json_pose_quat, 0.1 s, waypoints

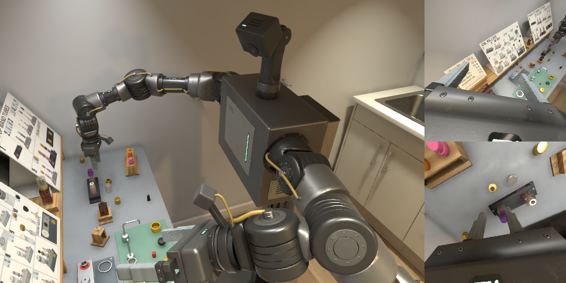R 606 -467 119, 0 0 -100, 23 97 0, 42. L 453 411 558, 77 -49 -42, -63 -69 -36, 110. Base. Camera 464 736 978, -27 -79 -55, -95 30 3
{"right": {"position": [0.606, -0.467, 0.119], "rotation": [0.001, -0.115, -0.993, 0.001], "gripper": 0.042}, "left": {"position": [0.453, 0.411, 0.558], "rotation": [0.043, 0.745, -0.393, 0.537], "gripper": 0.110}, "base": [0.000, 0.000, 0.000]}

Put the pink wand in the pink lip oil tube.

{"right": {"position": [0.577, -0.475, 0.118], "rotation": [0.001, 0.293, -0.956, 0.001]}, "left": {"rotation": [0.042, 0.745, -0.394, 0.537]}}
